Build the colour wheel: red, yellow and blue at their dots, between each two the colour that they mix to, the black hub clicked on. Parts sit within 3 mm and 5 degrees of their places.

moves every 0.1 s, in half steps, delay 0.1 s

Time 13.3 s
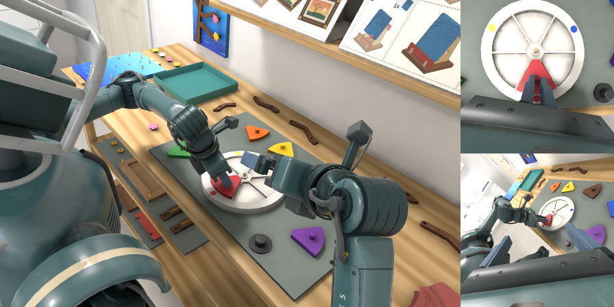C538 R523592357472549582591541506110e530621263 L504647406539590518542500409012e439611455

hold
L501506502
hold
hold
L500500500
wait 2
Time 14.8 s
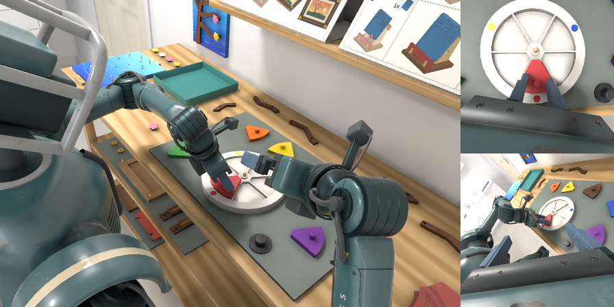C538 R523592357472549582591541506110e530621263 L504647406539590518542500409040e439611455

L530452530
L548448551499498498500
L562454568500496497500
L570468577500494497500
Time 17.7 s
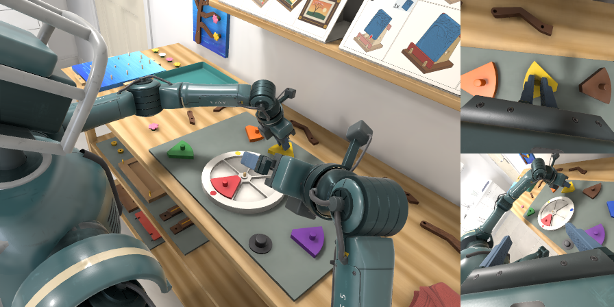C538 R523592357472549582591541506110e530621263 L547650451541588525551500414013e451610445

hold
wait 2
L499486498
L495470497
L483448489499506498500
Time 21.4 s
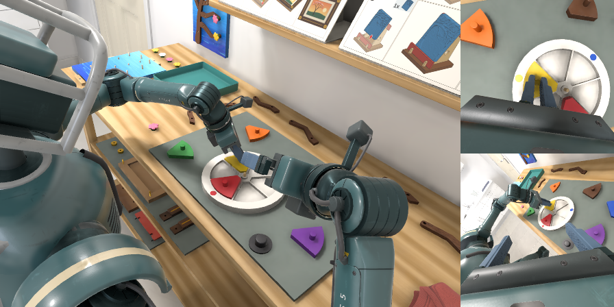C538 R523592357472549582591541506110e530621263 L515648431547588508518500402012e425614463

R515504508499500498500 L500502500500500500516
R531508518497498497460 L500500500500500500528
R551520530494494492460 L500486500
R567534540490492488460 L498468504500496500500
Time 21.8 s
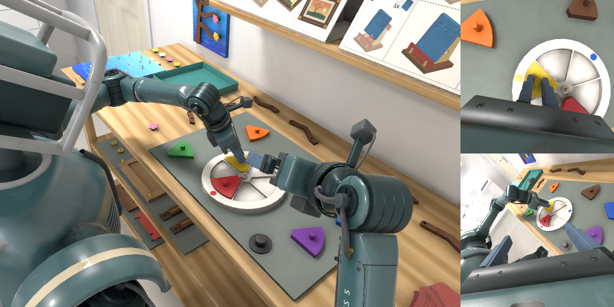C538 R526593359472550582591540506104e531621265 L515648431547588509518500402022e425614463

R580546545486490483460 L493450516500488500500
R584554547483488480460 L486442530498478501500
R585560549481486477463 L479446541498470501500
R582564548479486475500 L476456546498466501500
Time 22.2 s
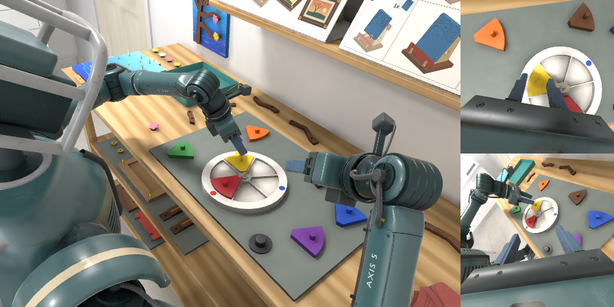C538 R541601368472561574595531510068e537622278 L513639435546588512526500404040e425609463

R581568547479486475500 L474466550500464503500
R581570544481486477500 L473472549500462503500
R580574543481486477500 L473476549498462504500
R574576542481486477500 L475478547497464503500
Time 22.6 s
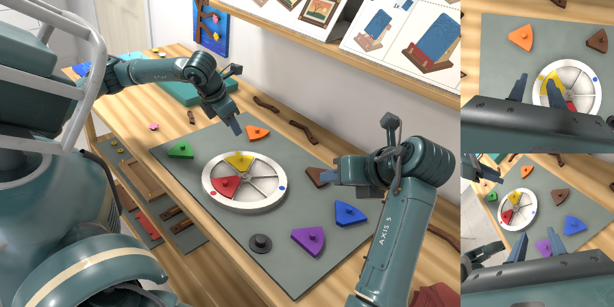C538 R558615378476575562597517518040e540620293 L508631445540589523550500414040e423605464

R570578540481488477500 L475480547498464501500
R565580537485490479500 L473482549498464501500
R548570530489492483500 L475484547500466503500
R534560521493494488500 L476486543500466503500
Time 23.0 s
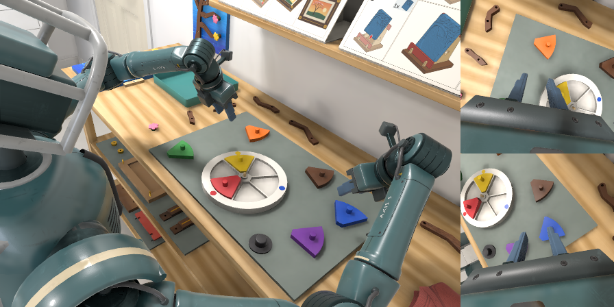C538 R573631386483586549597505526040e541618306 L503627455532590531571499430040e420602465

R519542513496496493500 L480490538498470501500e491486502
R509530508497500497500 L482492531498476501500e488478502
R504516505 L487494522498484501500e488480502
R501510502 L493496514500488500500e494482500
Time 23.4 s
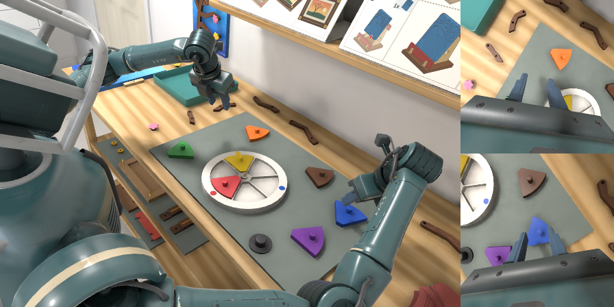C538 R577641389486588545596500529040e540619310 L498625463523590536585500447040e419599466

L496498508
hold
hold
hold
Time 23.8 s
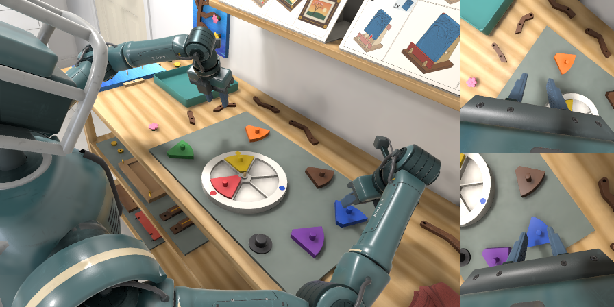C538 R577642390486589544596500528040e540620310 L497624465521590537587500451040e418597466

R500512503
R501522507
R499528508
R500526506
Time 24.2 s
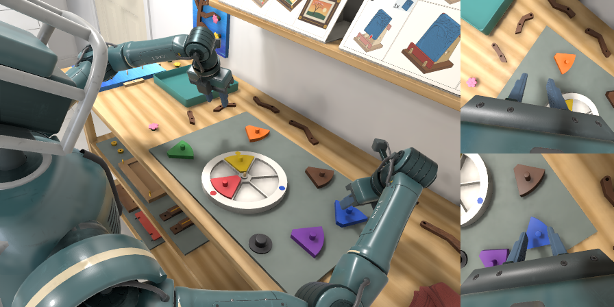C538 R578645391486588545596500528040e540621311 L497624465521590537587500451040e418597466

R500522503
R501516502500500497460
R500510500
R502506499500500500500
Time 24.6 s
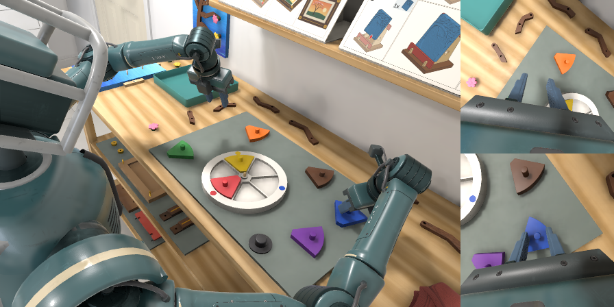C538 R577649391487589545596499529030e540623311 L497624465521590537587500451040e418597466

hold
R500500500
hold
hold
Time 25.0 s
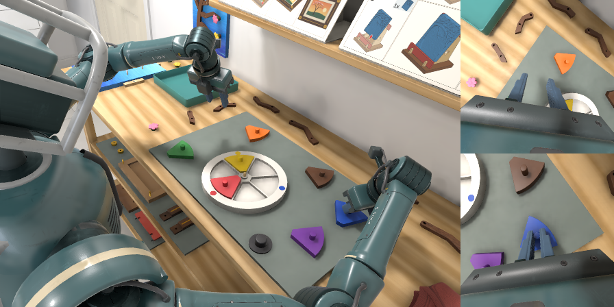C538 R577650391487589545596500529012e540623310 L497624465521590537587500451040e418597466

R497484503500502500500
R493466504500506500500
R478450511500516500500 L500500500
R464448517500526500500
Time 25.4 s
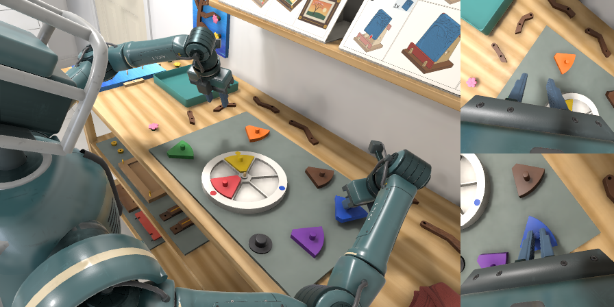C538 R576645392488589545597500525012e540622310 L497624465521590537587500451040e418597466

R456454522500534500500
R452464524500538500500
R450474524498540501500
R450480524498538501500e496510511
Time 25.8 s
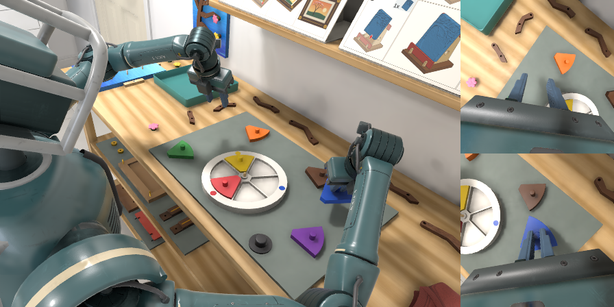C538 R567637396500589546600499501012e540621308 L497624465521590537587500451040e418597466

R450484524500538500500e497506515
R451490525500540500500e497504518
R451492523501540502500
R450496524500540503500
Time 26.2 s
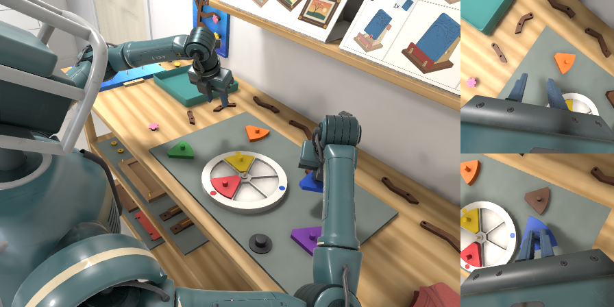C538 R557633401514588545596499472012e540622311 L497624465521590537587500451040e418597466

R451498523498538501500
R451500523498538501500
R450504521500540500500
R450508521500540500500e491492542
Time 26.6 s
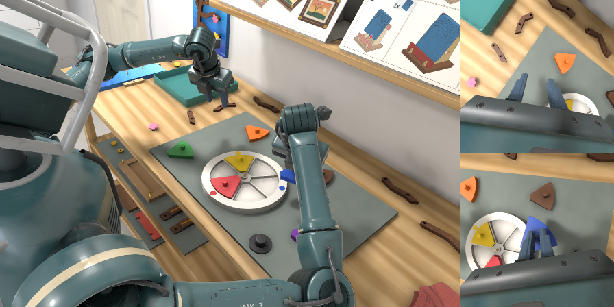C538 R546633406525589539585500447012e539622318 L497624465521590537587500451040e418597466

R450512521500538500500e494476536
R453516521500536500500e494472534
R460522518500530500500e491484533
R469526513500524500500e492488528
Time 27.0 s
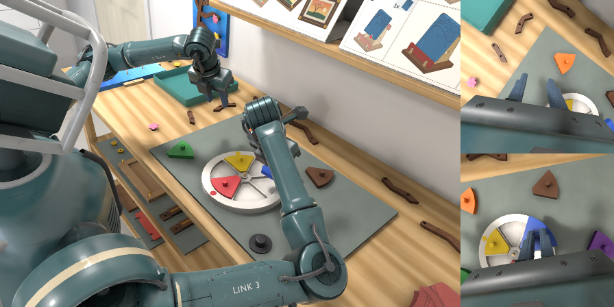C538 R536636410535588531568500426012e537618326 L497624465521590537587500451040e418597466

R480526507498516501500e496492514
R488520505501510502500e498494507
R494514502501504502500e502494499
R498510501e502500496
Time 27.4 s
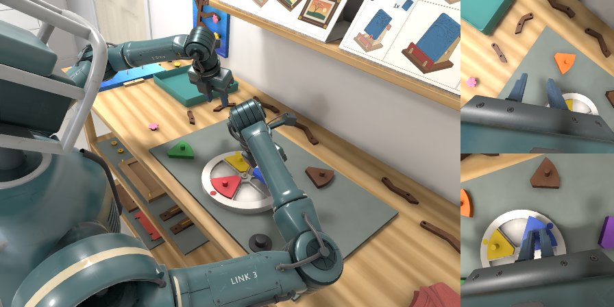C538 R532641412537589528559500419012e536617330 L497624465521590537587500451040e418597466

hold
hold
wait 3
R499500498
R497502497
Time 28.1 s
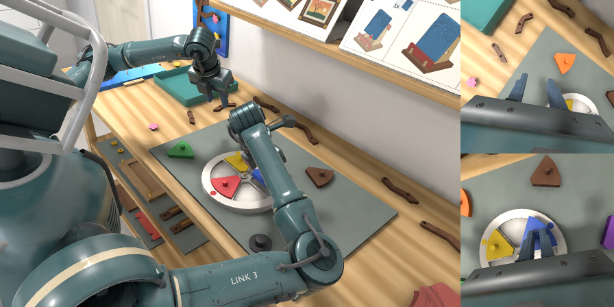C538 R532642412537589528559500420012e536616329 L497624465521590537587500451040e418597466

R496504498
R496506498
R496506498
R499508498
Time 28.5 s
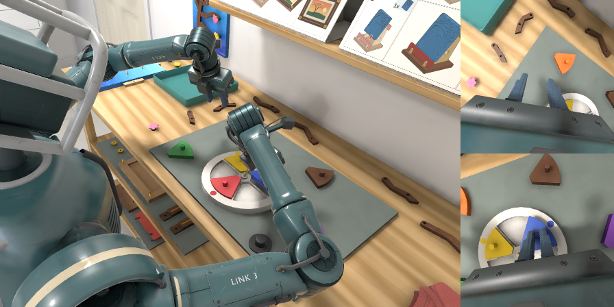C538 R531643411537589528559500420012e536617329 L497624465521590537587500451040e418597466

R500510500
R500512500
R500512500
R500510500
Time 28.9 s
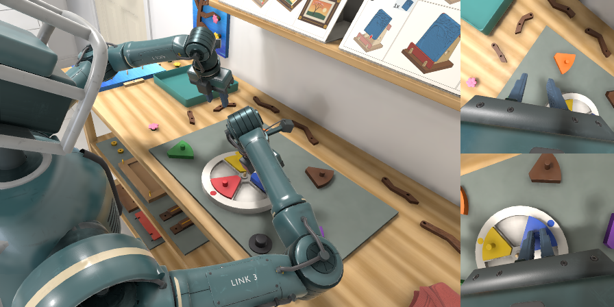C538 R531645411537589528559500420012e536618329 L497624465521590537587500451040e418597466

R500510500
R500510500
R500510500
hold
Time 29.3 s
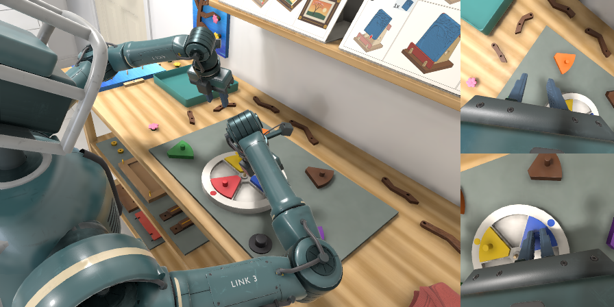C538 R531647411537589528559500420012e536619328 L497624465521590537587500451040e418597466

hold
R500500500500500500516 L514502501500498500500
R502498499500500500528 L531504503500496500500
R502486499 L554508505502490499500
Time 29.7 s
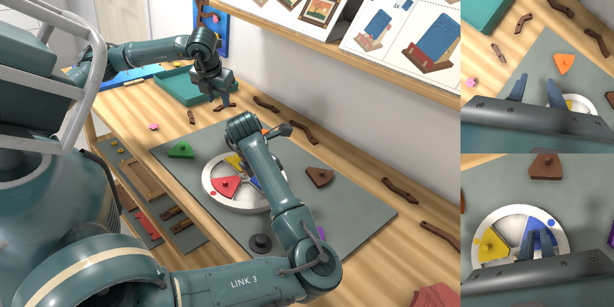C538 R531647411537588528559500420018e536620328 L499625465521590537588500452040e418597465

R502468496500496500500 L573512506504486499500
R509452482498488501500 L586522509504480499500
R519444466498478501500 L589532509504478499500
R527448454498470501500 L581544510504478499500
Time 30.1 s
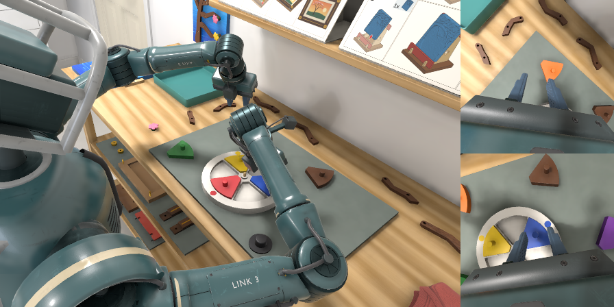C538 R532640409535589529564500423040e537617327 L515628467516590541593500462040e432596459

R529458447498466501500 L569552510505482496500
R532468445498464501500 L546552511503488497500
R532472445498462501500 L526546509502492499500
R531476443498464501500 L514532507
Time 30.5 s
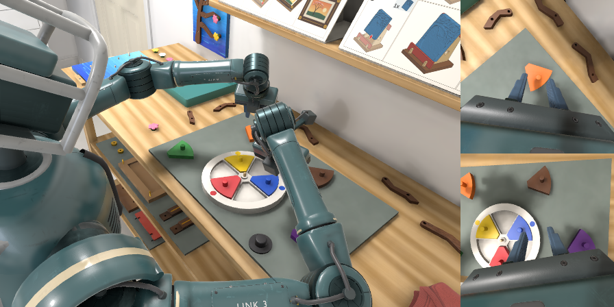C538 R539632398527589536581500441040e541613313 L527638469512589545596500473040e446600450

R531480443498464501500 L507522502
R531482443498464501500 L501512502502500499500
R531484443498464501500 L501508502
R531486443498464501500
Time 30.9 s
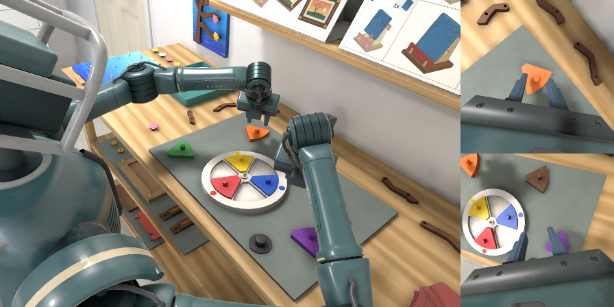C538 R545627386516590541593500464040e541613298 L528643470512588546597500474040e447602448

R528488446497464500500
R524490454499470498500
R520492462499476498500
R514496473498484501500
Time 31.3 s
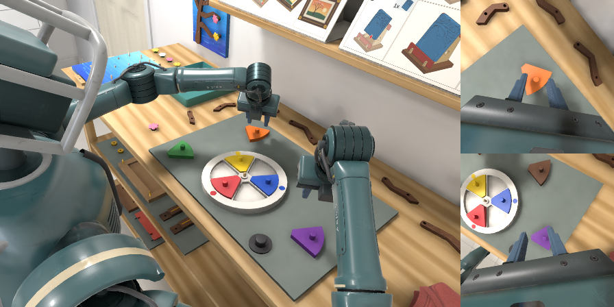C538 R551625375506590543599499487040e540613288 L528643470512588546597500474040e447602448

R509498482498488501500
R505500491
hold
hold
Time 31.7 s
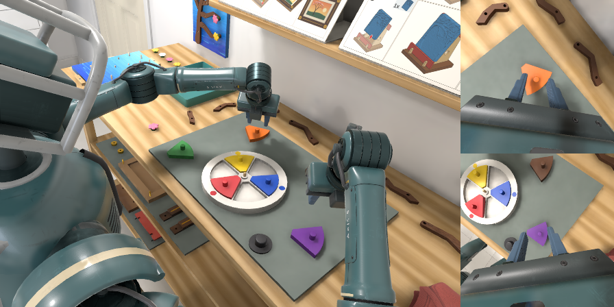C538 R552625372502591542600500494040e540613285 L528643470512588546597500474040e447602448

hold
L501512504
L502524506
L502532506
L503530503
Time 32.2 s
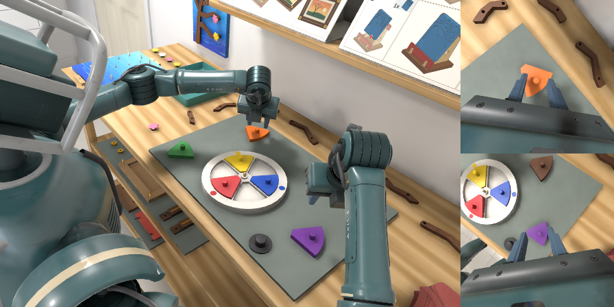C538 R552625372503591542600500494040e540613284 L529646471512588546597500474040e447603448

L503524503
L501516502500500500460
L500510500
L500506500
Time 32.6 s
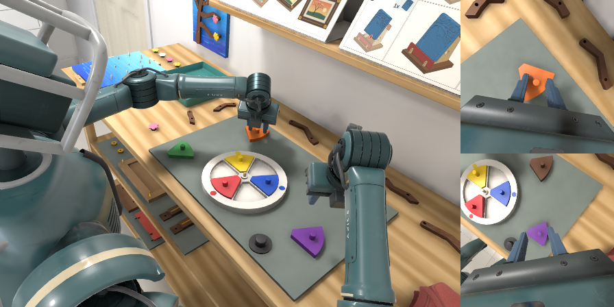C538 R552625372503591542600500494040e540613284 L529650471512588546597500474030e448606448

hold
L500502500
hold
hold
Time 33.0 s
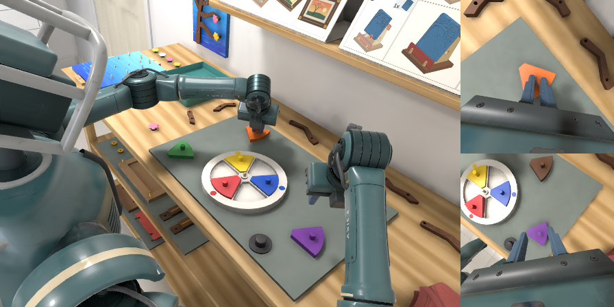C538 R552625372503591542600500494040e540613285 L529651471512588546597500474012e448606448

L497486497500504500500
L498470494500510500500
L495458488500522500500
L492462481500530500500
L490466479500536500500
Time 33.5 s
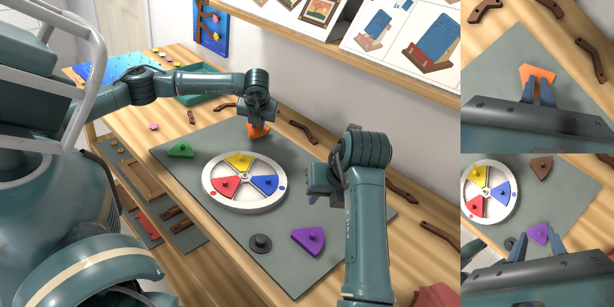C538 R552625372503591542600500494040e540613285 L529646470516588545594500467012e446604450

L491472476500540500500
L491480474500540500500
L491482474500540500500
L491486474498540501500
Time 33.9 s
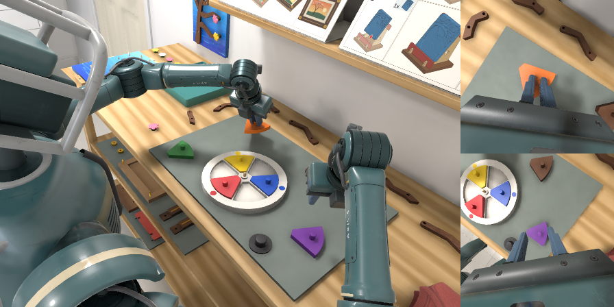C538 R552625372503591542600500494040e540613284 L526640465528588539582500442012e438602456

L489486475498540501500
L488490473500540500500
L488490473500540500500
L490492472500540500500
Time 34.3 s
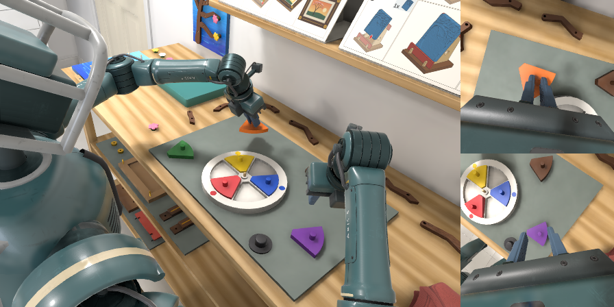C538 R552625372503591542600500494040e540613284 L524637459537588529561500421012e432602460

L488492473498540501500
L488494473498540501500
L487494472500540500500
L487496472500540500500
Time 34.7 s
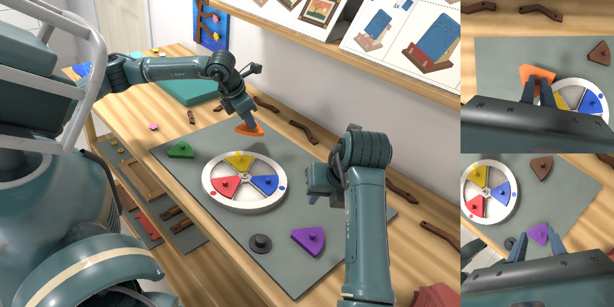C538 R552625372503591542600500494040e540613284 L522635453544588517536500407012e427603462

L487496472500540500500
L487496472498540501500
L487496472498540501500
L485498473500540500500
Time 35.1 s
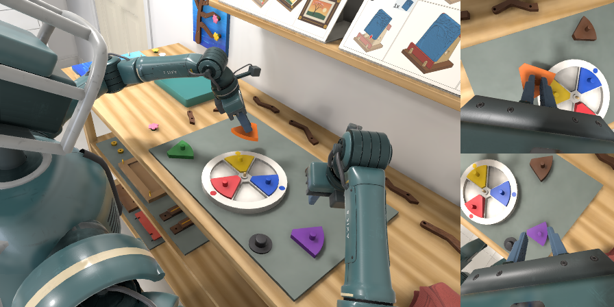C538 R552625372503591542600500494040e540613284 L519634447547588504508500400012e423604464

L484500472500540500500
L484500472500540500500
L484498472498540501500
L484500472498540501500
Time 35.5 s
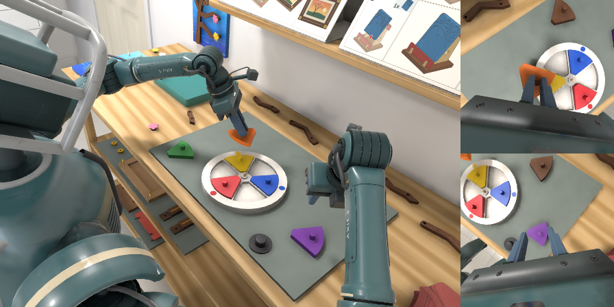C538 R552625372503591542600500494040e540613284 L515634441546588490479500402012e421606465

L484502472500540500500
L484502472500540500500
L484502472500540500500
L483504473500540500500
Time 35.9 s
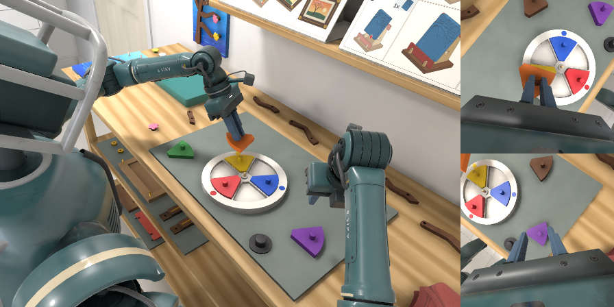C538 R552625372503591542600500494040e540613285 L512634435541588477451500413012e420608465

L483506473500540500500
L483506473498542501500
L483506473498540501500
L481508474500540500500
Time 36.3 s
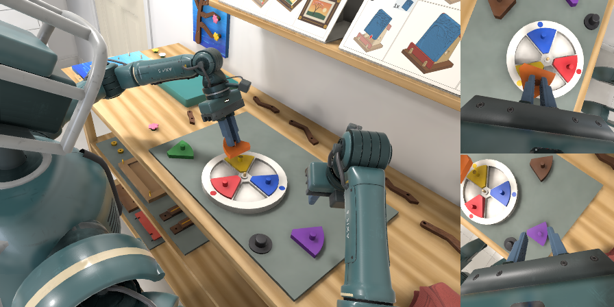C538 R552625372503591542600500494040e540613285 L508635430533588466428500431012e421609465

L481510474500540500500
L481512474500540500500
L484514474500538500500
L485518479500532500500
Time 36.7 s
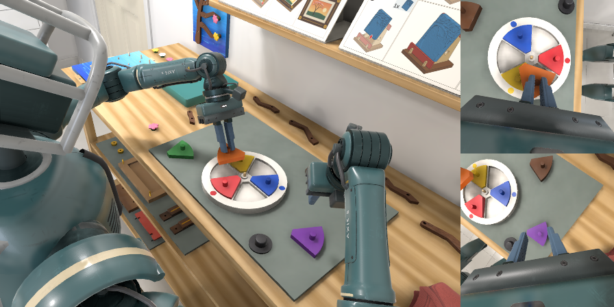C538 R552625372503591542600500494040e540613285 L504637424522588458411500454012e423611464

L487518485498526501500
L491518489498518501500
L495516494500510500500
L497514497
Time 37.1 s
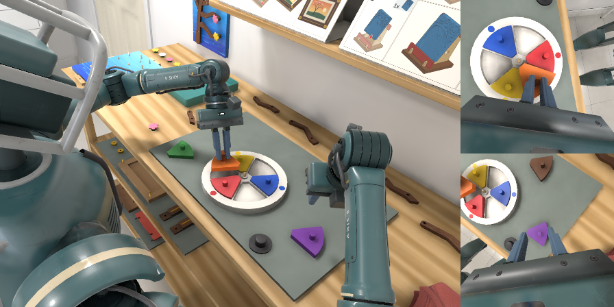C538 R552625372503591542600500494040e540613285 L502641420513588454404500473012e425614463

L500510500500502500500
hold
hold
hold
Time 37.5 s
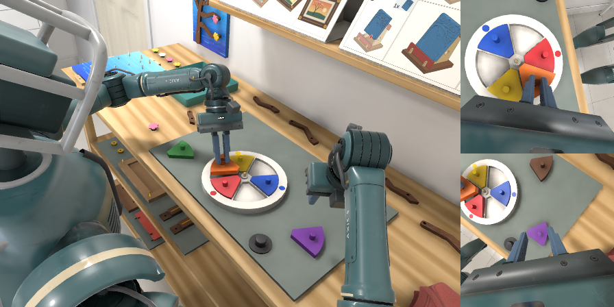C538 R552625372503591542600500494040e540613285 L501643420512588454403500475012e425615463

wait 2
L498502501
L498506501500498500500
L500510503
L500510503500498500500
L500510500
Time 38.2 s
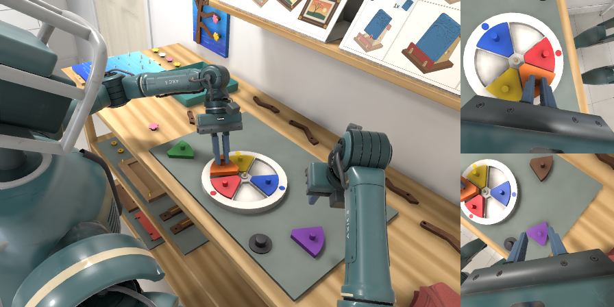C538 R552625372503591542600500494040e540613285 L501644420512588454403500474012e425615463

L500510500
L500510500
L500510500
L499510498
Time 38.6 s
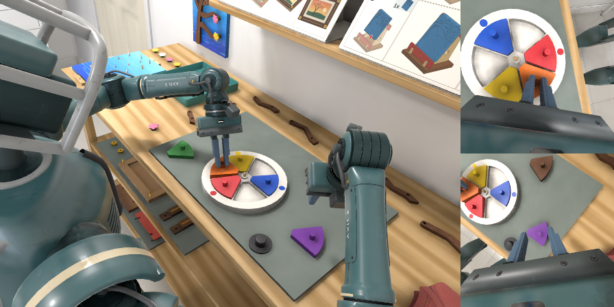C538 R552625372503591542600500494040e540613284 L501646421512588454404500474012e424616463

L500510500
L500508500
hold
hold
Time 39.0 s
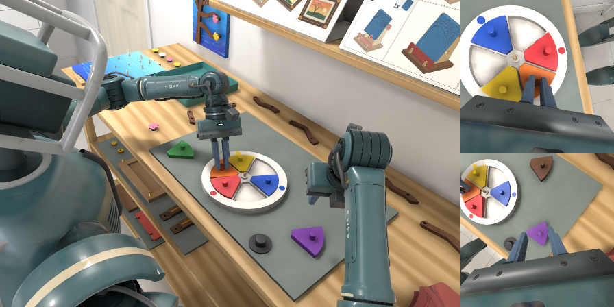C538 R552625372503591542600500494040e540613285 L501648420513588454404500474012e424617463

L500502500501500502516
hold
L502500499500500500500
hold
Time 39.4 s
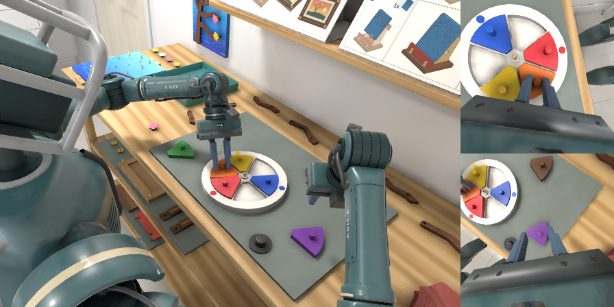C538 R552625372503591542600500494040e540613284 L501648421512588455404500474026e424617463

L500490500500500500512
L498474501500498500500
L494460505500490500500
L485456513500478500500e475472513
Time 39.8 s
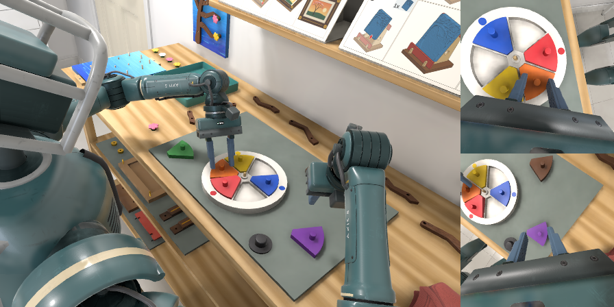C538 R552625372503591542600500494040e540613284 L501646421513588455404500473040e424616463

L479458518503468500500
L475468521503464500500
L475476521501462502500
L477482522501462502500
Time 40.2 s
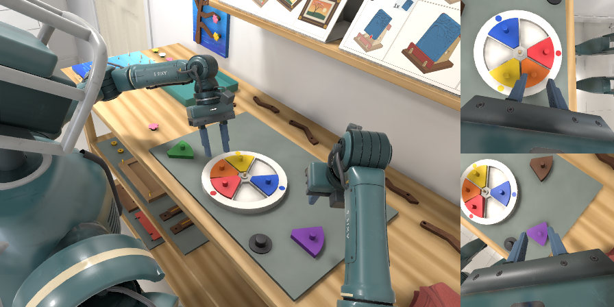C538 R552625372503591542600500494040e540613285 L497638424521589459411500454040e417611466

L477484522501462502500
R500500500 L475488523501462502500
L475490523501460502500
L477492522501462502500
